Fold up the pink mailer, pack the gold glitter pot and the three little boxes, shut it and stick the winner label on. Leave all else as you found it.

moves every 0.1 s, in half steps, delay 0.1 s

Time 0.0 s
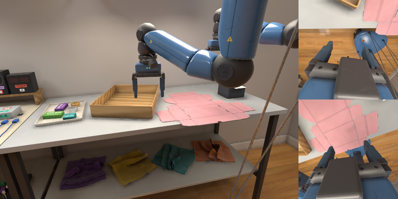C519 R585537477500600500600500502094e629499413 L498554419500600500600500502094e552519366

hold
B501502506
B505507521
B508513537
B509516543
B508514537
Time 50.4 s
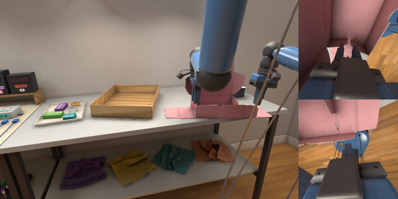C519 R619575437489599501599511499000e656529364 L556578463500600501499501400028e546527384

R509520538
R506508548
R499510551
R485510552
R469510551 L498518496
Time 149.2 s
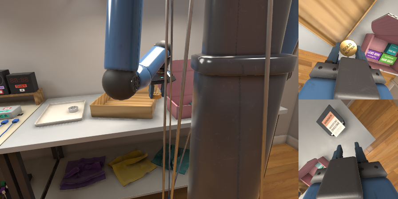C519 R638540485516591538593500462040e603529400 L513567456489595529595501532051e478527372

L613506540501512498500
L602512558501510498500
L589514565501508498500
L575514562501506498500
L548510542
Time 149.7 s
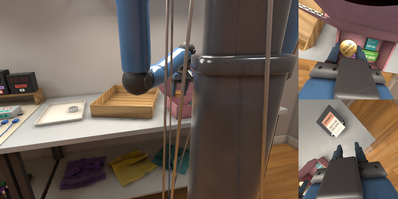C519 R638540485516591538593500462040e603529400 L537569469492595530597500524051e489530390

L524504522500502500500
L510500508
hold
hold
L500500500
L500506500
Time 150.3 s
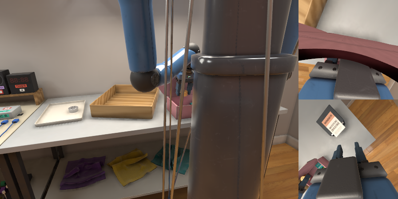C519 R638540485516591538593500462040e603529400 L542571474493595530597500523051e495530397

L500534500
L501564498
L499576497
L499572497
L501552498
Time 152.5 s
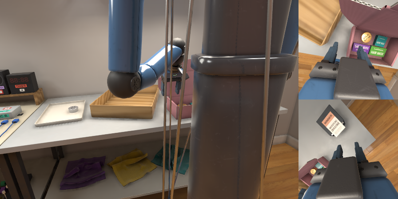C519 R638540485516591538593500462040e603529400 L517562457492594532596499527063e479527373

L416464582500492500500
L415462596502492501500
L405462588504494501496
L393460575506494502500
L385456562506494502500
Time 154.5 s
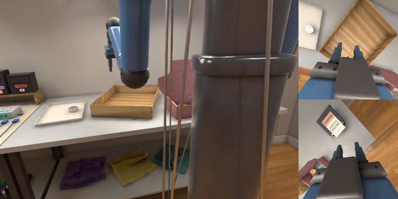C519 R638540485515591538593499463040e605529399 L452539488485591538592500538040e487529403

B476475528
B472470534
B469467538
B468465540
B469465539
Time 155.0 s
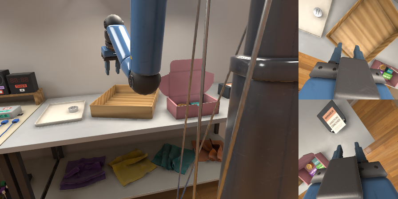C519 R638540481511591539596500474040e614529393 L454538464480591536588500548040e497529384

B471468537
B474472533
B479478527
B485484519
B492492510
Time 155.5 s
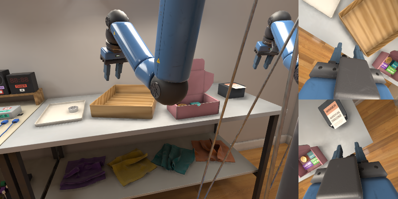C519 R640540477505591541599500487040e628529386 L460538433475591533580500560040e514529360

hold
hold
hold
hold
hold
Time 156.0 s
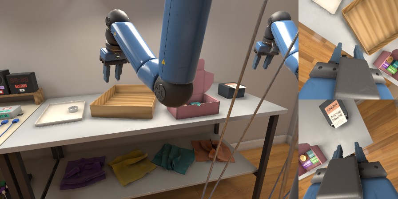C519 R639540477505591540599500488040e629529386 L459539432475591532579500561040e514529360

hold
hold
hold
hold
R475504504505470506494 L522504514507528498496
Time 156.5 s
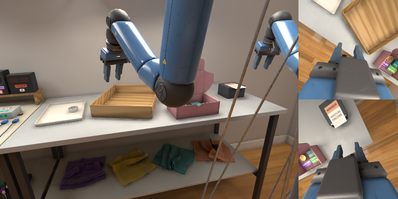C519 R640540477505591541599500488040e629529386 L460538432475591533579500561040e514529360

R452508505512440514500 L548506525513556492500
R446508506515430516500 L559506528516564492500
R445508507515430516500 L559508528516564492500
R445508507513430517500 L556510531516564492500
R444508509513430517500 L554508532517564490500
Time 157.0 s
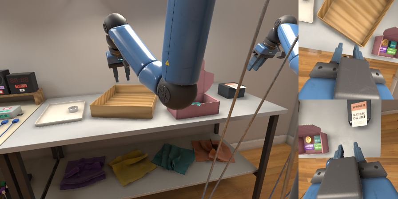C519 R627542478469585543589510544034e630529385 L473541439503587550599490512036e515529357

R444510509514430515500 L554508532517566490500
R446510510514430515500 L555508530516566492500
R446508513514430518500 L556508528516564492500
R446510520514430518500 L556508531516564492500
R440516535514430515500 L551508535516564492500
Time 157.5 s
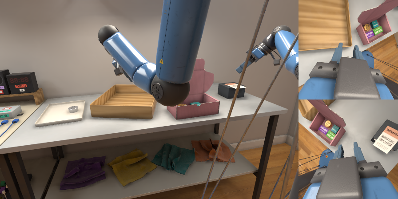C519 R613544481436574522546512588034e632528394 L486543447538578550588485456036e511528362

R433518548514432515500 L544510537514564491500
R435518552512438514500 L539512545513558492500
R443518550512444511500 L531512552512552494500
R459514539510456510500 L528512557512550494500
R481506519 L524514562515550493500
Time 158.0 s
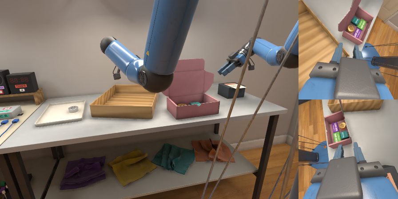C519 R595549493424563485484503599034e632516422 L498546459568568528548488413036e503523378

L522514565515550493500
R502500497501500498500 L518512560511546495500
L515512551510538497500
L511510533507524498500
L505506516503512500500
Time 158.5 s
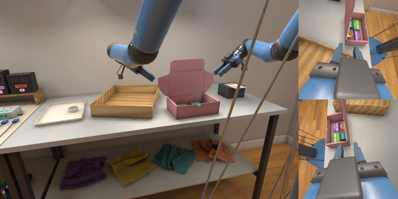C519 R593550495424562480474500597034e631512427 L504550477579562501502499400036e493503407

hold
hold
L501500498500500500500
hold
L500500500
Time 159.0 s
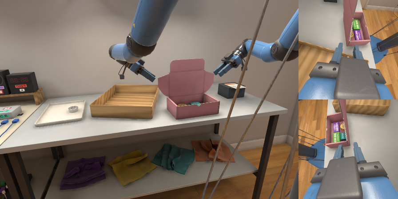C519 R593550495424562480474500597034e631513427 L505550478579561498498499400036e493501409

hold
hold
R501498498
R502498497
L501498498
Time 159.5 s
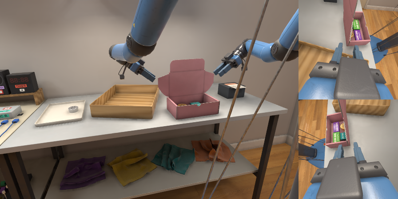C519 R593550495424562480474500597034e631513427 L505550478579561498498499400036e493501408

hold
hold
hold
R478502493505498484500 L524502498501500516500
R455504487508494469500 L547504497501500533500
R447504484512492464500 L555506496502500538500
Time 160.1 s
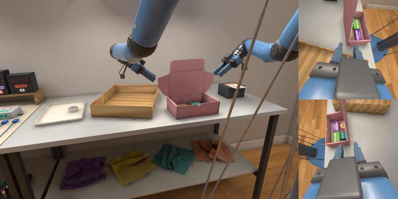C519 R591550494427566480474500597034e630513426 L507551478576565498498499400036e495504407

R451504486510494465494 L551504498503500537494
R470502493505498479500 L531502498502500521500
R491500499502498494500 L510500500
L502500501500500500500
L500500500500500500494
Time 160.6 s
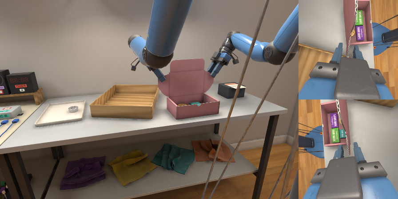C519 R582551492446582483469500595033e622515423 L517552478558582499499500400032e506511402

R501498498500500500494 L500500500500500500494
R501498498 L498498499500500500494
R500498500500500500494 L498498499500500500494
R500500500 L500498500500500500494
R500500500500500500494 L500500500500500500494
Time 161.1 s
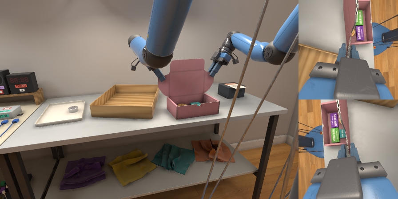C519 R582551492446582482469500595016e622515423 L517552478557582499499500400014e506511402

L500500500500500500495
R500498500500500500497 L501500498500500500496
L501498498500500500497
R500500500500500500497
R500500500 L500498500500500500497
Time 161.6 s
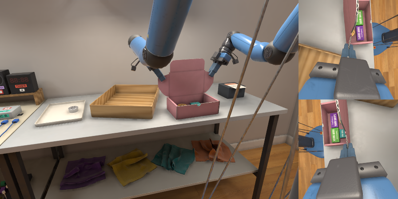C519 R582551492446582482469500595004e622515423 L517552478557582499499500400003e506511402

hold
hold
L500498500500500500504
R501500498500500500504
hold
hold
R498500499
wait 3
R501500488504534501500 L503502490504462501500
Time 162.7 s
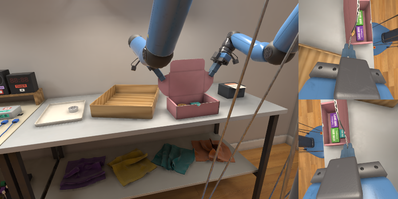C519 R582551492446582482469500595002e622515423 L517551478557582499499500400002e506511402

R502500477506568502500 L505502476507426500500
R502502464508582506500 L512502464508410499500
R497504463510588507500 L517504463510404497500
R493506465509590509500 L521506468512402494500
R490506470509588511500 L523506472515404493500
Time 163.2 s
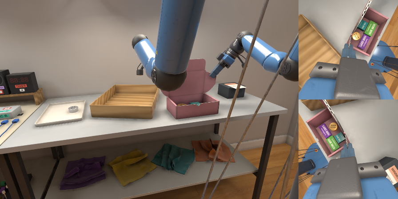C519 R582552485445579527536493593002e625529389 L519552471541580544567507426002e517528367

R489508475511578513500 L524508478516414492500
R489508477512570514500 L524510480517424490500
R490508480511564515500 L522510484515430489500
R489508482510558517500 L521510485515436489500
R490510483513550517500 L518512486517446490500
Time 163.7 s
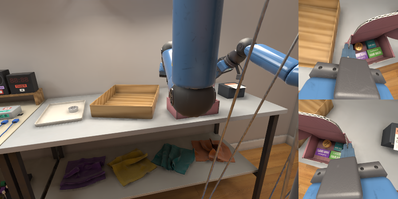C519 R579553478470568566588494546002e631530367 L525553465499568573600506496002e522530344

R493512482515540516500 L515514486521458491500
R500514480524528515500 L513518482526472494500
R505520476532512514500 L508524476533486502500
R508522476537504510500 L504526474537496507500
R508522479534502508500 L502526474534500508500
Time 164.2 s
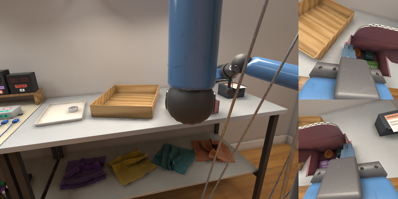C519 R578558472481546587598501521002e640528358 L529557461478546586597500525002e517528333

R507522483531500508500 L501526478531500505500
R505522486527502507500 L500528483528498506500
R505522489525502506500 L501528486526498504500
R505520489525502506500 L499526487524500505500
R504520491525500506500 L500524490522500504500
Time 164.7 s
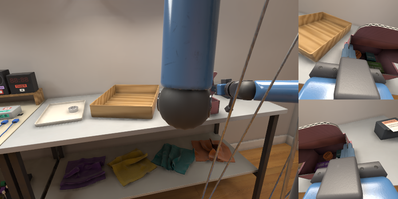C519 R579563468479521595598501522002e644527356 L530563456477520595597499524002e515528330

R501510496516500505500 L499516494513498502500
L497508498503498500500
hold
hold
hold
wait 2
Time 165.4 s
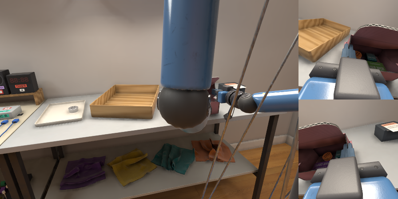C519 R580566466478509597598501522002e643527357 L530566455477508597597499524002e515528331

R500498503
hold
hold
R500498500
hold
L498504499498500499517
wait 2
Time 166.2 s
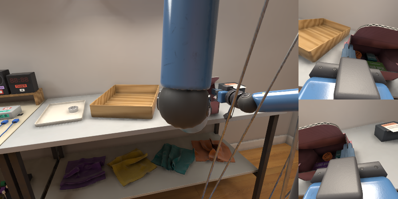C519 R580566466478509597598501522002e643527357 L530566455477508597597499523010e515528331

hold
hold
hold
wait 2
L499492454500496497500
L492486412497494490537
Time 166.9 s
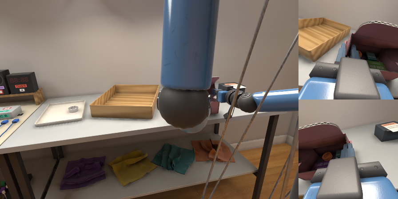C519 R580566467478509597598501522002e643527357 L530565451475509596597497525019e513527328

L462478433492484474500
L433470476486474458500
L442468508484468447500
L470468525482464443500
L486468532481464441500
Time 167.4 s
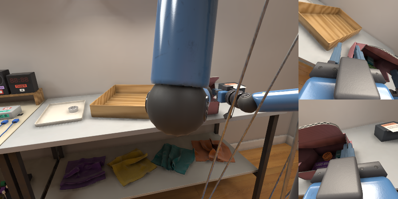C519 R580566466478509597598501522002e643527357 L518558444462534586580465549055e511525321

L491468533480464439500
L495470531480464439500
L505470531479464440500
L521468533479464440500
L537466534479464440500
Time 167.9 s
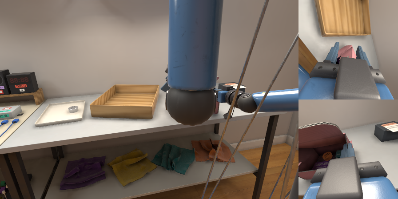C519 R580566466478509597598501522002e643527357 L519549453466570563529444578056e521530342

L554466532479464440500
L570468526482466443500
L586472518486472455500
L599478510488482472500
L610482501495492486500
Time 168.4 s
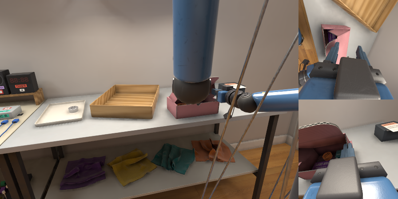C519 R580566467478509597598501522002e643527357 L540541460488589545481454587056e528528367

L611488494
L571504485
L525522479
L504532478
L501534481
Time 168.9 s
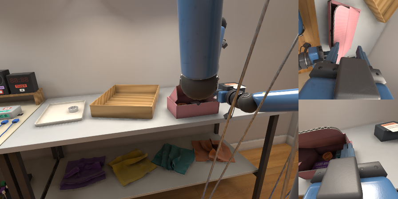C519 R580566466478509597598501522002e643527357 L556542457489589545480454586056e532527368

L501540486498500499500
L500542493
L498544499
L498538503
L497518500
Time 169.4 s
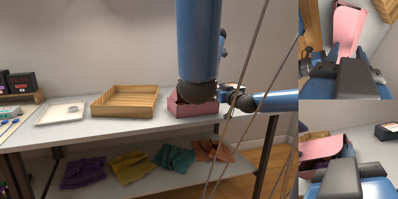C519 R580566466478508597598501522002e643527357 L556553455490589544479455587055e529529362

R500498500499500502517 L499496494
L499486494
L498486496
L498492499
hold
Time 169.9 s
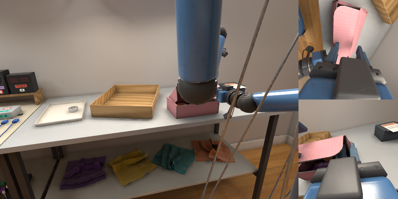C519 R580565467478508597598502522019e643527357 L556551454490589544479455587056e529529362

hold
hold
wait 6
R514496461497500498500
R530492428490500497500
R538490451479500495500
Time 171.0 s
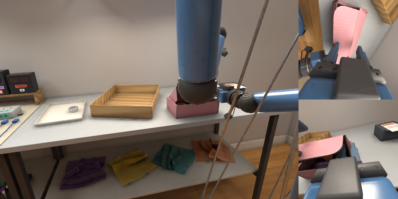C519 R582565461478511597598501522019e650525353 L556551455490589544479455587056e529529363

R540490489471500492500
R534492508471500492500
R529492511475498494500
R525492513476498495500
R521494513476500495517
